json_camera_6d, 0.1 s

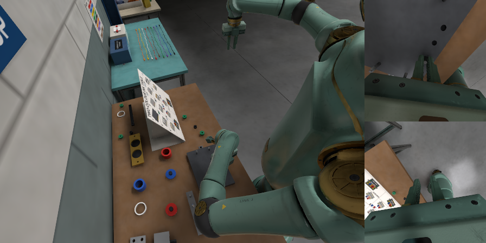R 278 -423 964, 10 65 76, 99 -11 -3, 23. L 191 207 814, 9 65 76, 85 -44 28, 9. Base. Camera 806, -10 -65 -76
{"right": {"position": [0.278, -0.423, 0.964], "rotation": [-0.062, -0.754, 0.654, 0.993, -0.112, -0.035], "gripper": 0.023}, "left": {"position": [0.191, 0.207, 0.814], "rotation": [-0.514, -0.619, 0.594, 0.853, -0.444, 0.275], "gripper": 0.009}, "base": [0.000, 0.000, 0.000]}

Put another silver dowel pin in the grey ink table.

{"right": {"position": [0.277, -0.423, 0.965], "rotation": [-0.062, -0.754, 0.654, 0.993, -0.112, -0.035], "gripper": 0.023}, "left": {"position": [0.190, 0.204, 0.811], "rotation": [-0.514, -0.621, 0.592, 0.853, -0.444, 0.275], "gripper": 0.000}, "base": [0.000, 0.000, 0.000]}
